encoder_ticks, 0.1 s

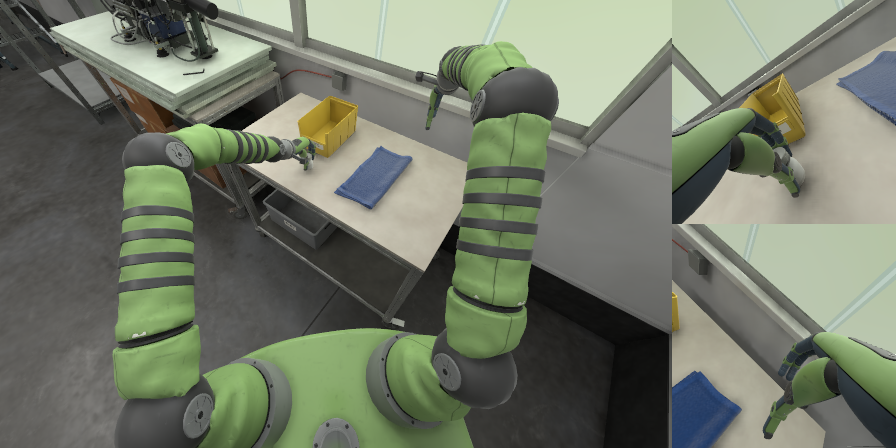R joints -6 43 -30 66 -13 34 21, 806 -459 985, 0 0 -100, 88 -48 0, 64, tips 15 1 145, 23 80 143, 6 80 144. L joints -7 62 7 76 -18 -3 -15, 834 -12 818, 25 -16 -96, -81 52 -29, 33, tips 15 -19 147, 23 -67 144, 6 -68 144. Torso joints 418. Camera 46 -11 1520, 56 -8 -82, -14 -99 0
1978,2532,1702,2804,1903,2431,2289,64,15,1,145,23,80,143,6,80,144,1973,2750,2125,2912,1838,2017,1879,33,15,-19,147,23,-67,144,6,-68,144,418

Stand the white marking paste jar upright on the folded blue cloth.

1978,2532,1702,2805,1903,2431,2289,64,15,2,144,23,80,143,6,80,143,1933,2726,2120,2914,1848,2047,1888,19,16,-36,148,21,-54,140,6,-60,141,418
